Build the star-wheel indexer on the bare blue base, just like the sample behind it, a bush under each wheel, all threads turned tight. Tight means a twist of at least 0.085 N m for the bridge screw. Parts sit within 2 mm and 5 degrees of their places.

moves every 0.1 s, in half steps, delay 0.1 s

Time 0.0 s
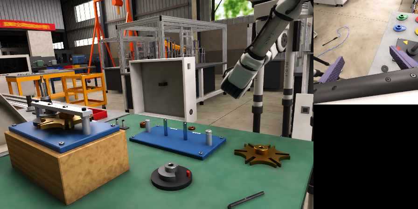C513 R641499389581557485486493401110e574531457

hold
R491500499491496504500
R479498496477490509500
R464496494462484516500
R451496491447476523500
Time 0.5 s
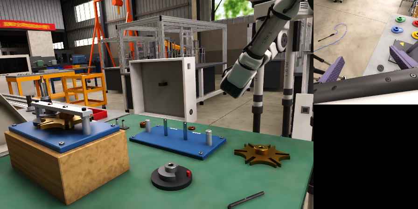C513 R637499388578559481494477403110e573530458

R444496491441472529500
R439496492442470532500
R437498495444468536500
R437498495446466537500e473480521
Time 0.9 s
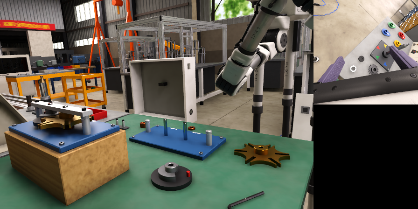C513 R625498386569566471523441422110e569528460

R436498497448464538500e460470534
R434500499451464540500e461470535
R432500502452464543500e471482531
R434502503455462545500e468476536
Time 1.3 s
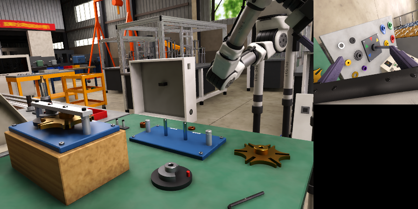C513 R611498386558572462558430458110e562523467

R430502506458460547500e462466542
R428502509461460546500e468472539
R427502511463458548500
R429504512466456550500e478482536
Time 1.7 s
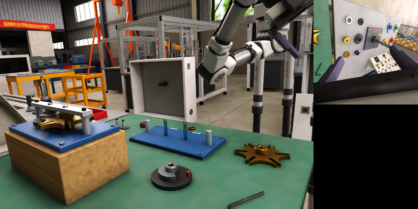C513 R596499387545577455586449498110e555518475

R427504515470456552500e469468549
R424502519474456552500e470466552
R424504523477454552500e478476543
R423506525480452554500e484486537
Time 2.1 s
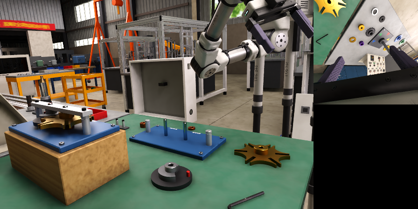C513 R581499391531582452593486535110e550512485

R422506526483452553500e482480543
R421504531487452554500e477462559
R421504535489452555500e479466563
R421504540492450554500e486476553
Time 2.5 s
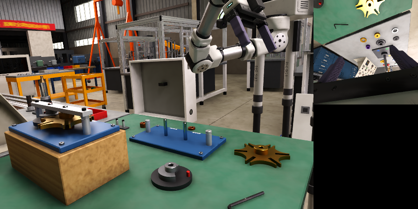C513 R564500397515586451572524565110e545506496

R421506542497448553500e490486546
R422508545502448553500e491482549
R422506548505448553500
R422504552507448552500
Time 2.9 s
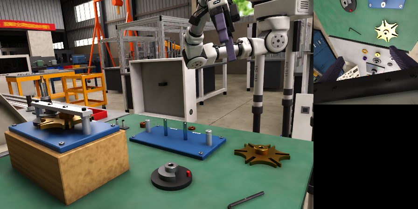C513 R548502407499589454530544585110e543503507

R422506557513448551500
R424506561517448548500
R426504565521446546500
R426504569522446544500e501478558
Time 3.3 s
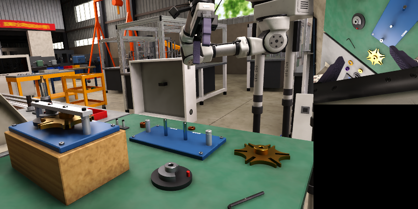C513 R531503419484591460480536591110e543500518

R428504573524446544500e504476561
R430504577528446541500e506474565
R442504570526454533500e508470559
R457500553521466523500
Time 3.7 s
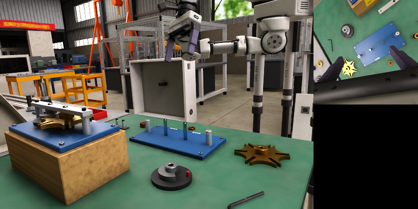C513 R517504435472591469441509580110e544495531

R475498532514478516500e507466533
R490502512e504478519
hold
hold
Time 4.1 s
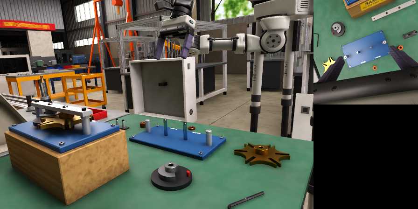C513 R514504439469591472433500574110e545491535

hold
R500500500 B505499500
B518497500
B534495500
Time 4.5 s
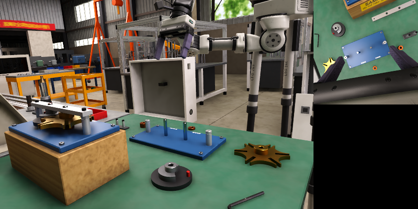C513 R512503438468590471433500574110e543491534

B547493500
B552493500
B550493500
B540494500
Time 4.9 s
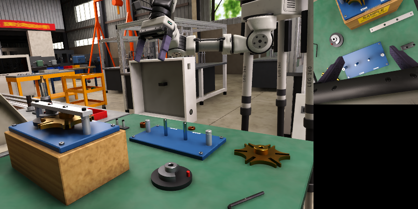C513 R492504431469591472433500574110e523491527

B525496500
hold
hold
hold
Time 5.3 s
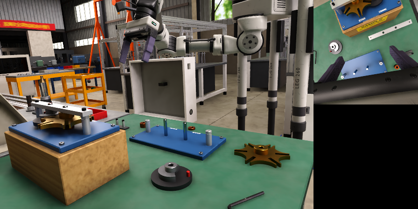C513 R486504428469591472433500574110e517491525

hold
hold
hold
hold
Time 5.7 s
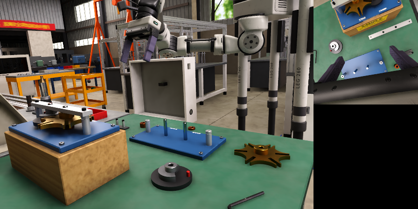C513 R486504429469591472433500574110e517491525

R499516516500504500460
R498534534500508500460
R497548557500512500460
R496556573500514500500
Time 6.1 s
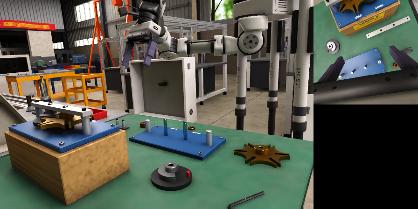C513 R486510435467590473437500577109e519496531

R494558584501516498500
R494556584501516498460
R494556584501516498466e537536568
R495558582500518500500
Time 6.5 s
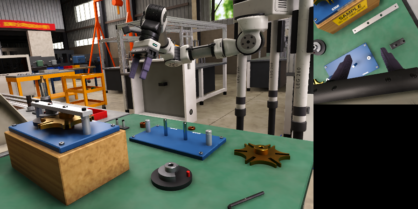C513 R484522452464591477446500584070e526505546

R496560581500518500500
R497566576501516498500
R497574569501516498500
R496580559501516498500
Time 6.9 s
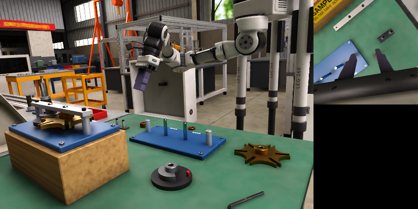C513 R484536468462591482457501590046e536515558

R497588546503516499500
R499590532502516501500
R500576519500514500500
R500552507500508500500
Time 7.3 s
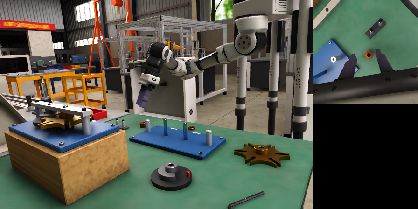C513 R483553476461591486467500594046e544525562

R499526502500504500500
hold
hold
hold
R500500500
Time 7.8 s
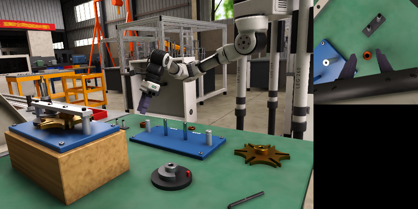C513 R483557476460591487469500595046e545527562

R500504500
R503522499
R504542500
R504554500
R504554500
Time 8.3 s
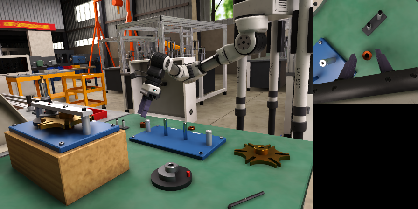C513 R484563476460591487469500595046e547531562

R503544499
R502532501
R499518502
hold
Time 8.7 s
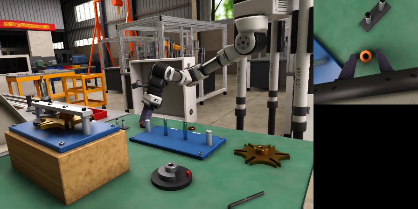C513 R484571476460591487469500595046e549534562

R500500500
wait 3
R500500500500500500460
R500500500500500500460
R500500500500500500460
hold
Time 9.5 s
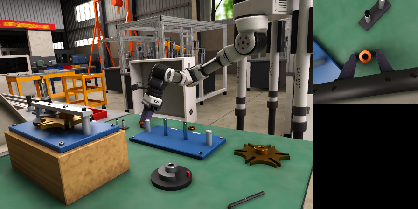C513 R484571476460591487469500595042e549534562

R500500500500500500460
R500500500500500500472
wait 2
R501488498
R503466495500498500500
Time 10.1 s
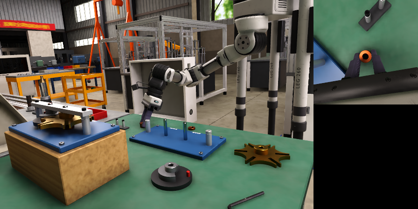C513 R484571476460591487469500595027e549534562

R513446482500496500500
R526434462500492500500
R541436443500490500500
R548446431500490500500
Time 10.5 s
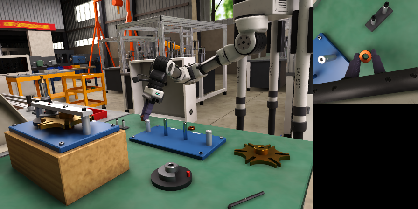C513 R488560471461591485465500594027e543529559

R554458425500492500500
R556464422501490498500
R557470420500490500500
R558476419500490500500
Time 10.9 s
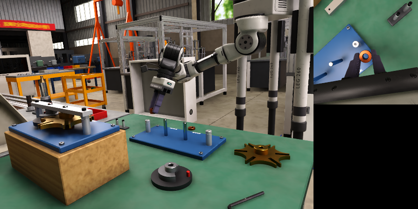C513 R499551455462591483459500591027e533525548

R560482417500490500500
R558486419500490500500e456466432
R558492419500490500500e456452432
R558500419500490500500e463466424
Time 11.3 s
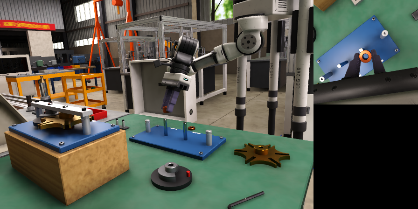C513 R512547438463591481453499588027e524519533

R552510429498492499500
R536518450498494499500
R519518474
R506510490500498500500
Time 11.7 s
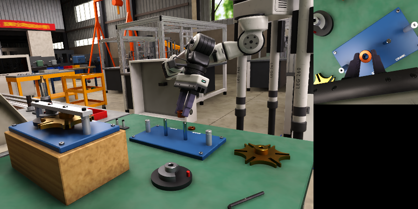C513 R521550425465591479448500585027e520519522

hold
hold
hold
R503500502
R505502503
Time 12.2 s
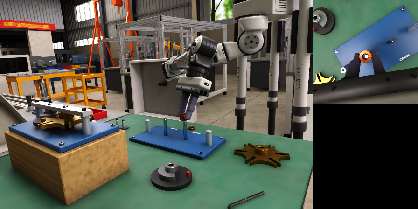C513 R522551424465591478447500585027e520519522

R503504502
R500506500
R500510500
R499516502
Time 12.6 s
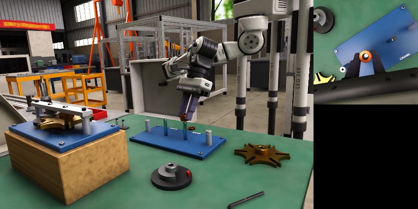C513 R522552425465591478448500585027e521519522

R499526502
R500536500
R500548500
R500554500
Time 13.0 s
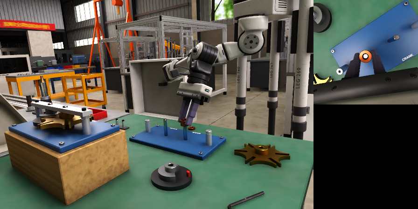C513 R522558425465591478447500585027e522523524

R499546502
R499532502
R499520502
R500512500
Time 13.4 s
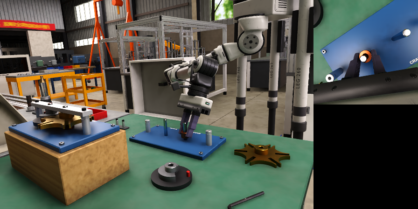C513 R522567425465591478447500585027e524526525

R500506500
hold
hold
R499502502500500500519
hold
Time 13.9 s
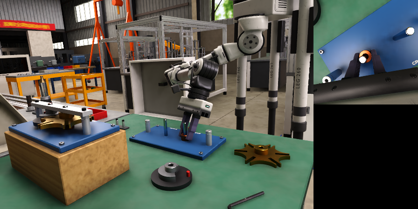C513 R522568425465591478447500585027e524527525

hold
R500500500
hold
hold
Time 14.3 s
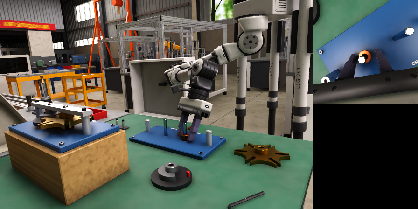C513 R522568425465591478448500585046e524527525

R500486500
R500464500
R503440507500506500500
R504424517500518500500
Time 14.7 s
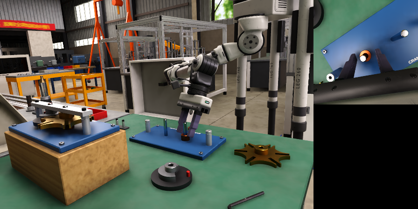C513 R522561425464591479449500586046e522524524

R509434539500536500500e481440500
R516462569501554498500e482416517
R522486589501564498500e488410535
R525502596499568497500e496414536
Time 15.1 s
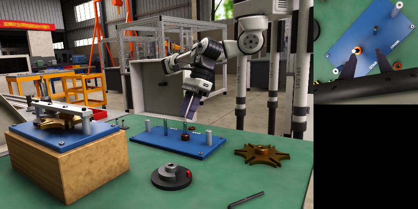C513 R525552438460591492481500598046e519509528

R525514596500568496500e502416534
R524524593500568496500e506422532
R522530578500560496500
R515534552501546498500e501448510
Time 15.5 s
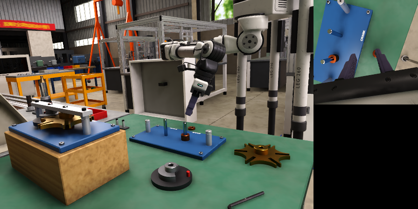C513 R530556457462592510528501596046e520496535

R509528527501528498500e498450496
R501512510e499470494
hold
hold
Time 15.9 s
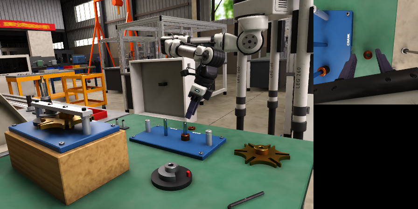C513 R531559460464592515540500592046e520489534

hold
R502518501
R502536501
R500544500
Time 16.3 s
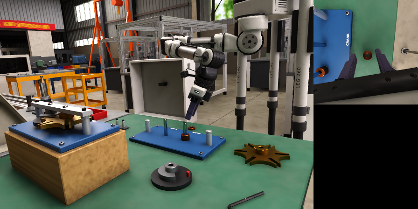C513 R531563460464592515539500592046e520491534

R500542500
R500536500
R500528500
R500516500
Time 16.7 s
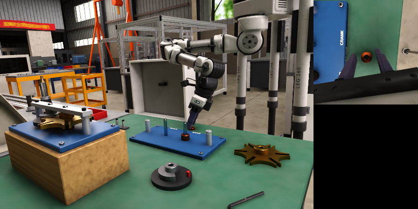C513 R531571460464592515539500592046e520495533

hold
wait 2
R500500500500502500460
R500500500500502500460
R500500500500500500460
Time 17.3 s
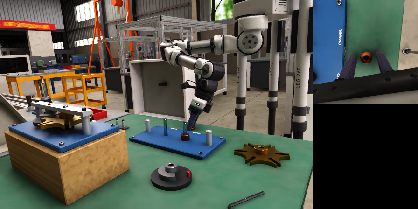C513 R531571460464592516540500592046e520496533

hold
hold
R500500500500500500464
hold
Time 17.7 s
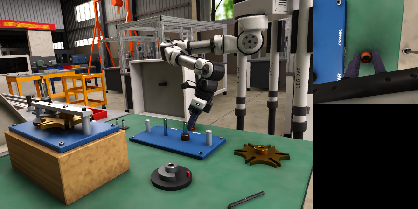C513 R531571460464592515540500592027e520496533

hold
R499488497500496500500
R496464495500488500500
R484442485500472500500
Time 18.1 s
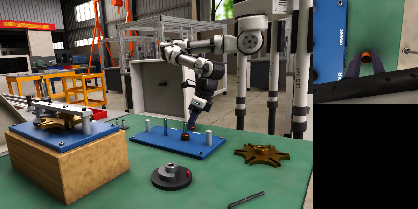C513 R531568460464592514536500593027e520494534

R464428468500456500500
R446428451500448500500
R433438441500444500500
R426452434500442500500
